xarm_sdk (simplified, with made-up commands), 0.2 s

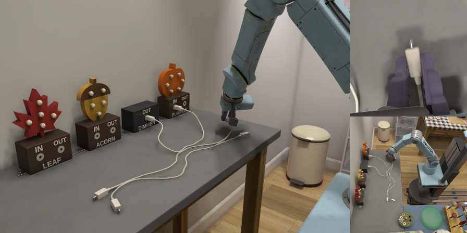R 562 -157 839, 38 -32 -87, -63 -77 1, 13. Camera 36 787 1222, 58 -74 -34, -78 -62 0
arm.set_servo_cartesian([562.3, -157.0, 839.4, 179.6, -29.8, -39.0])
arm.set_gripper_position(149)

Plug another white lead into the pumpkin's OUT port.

arm.set_servo_cartesian([593.3, -163.3, 856.4, 179.6, -29.8, -32.5])
arm.set_gripper_position(0)
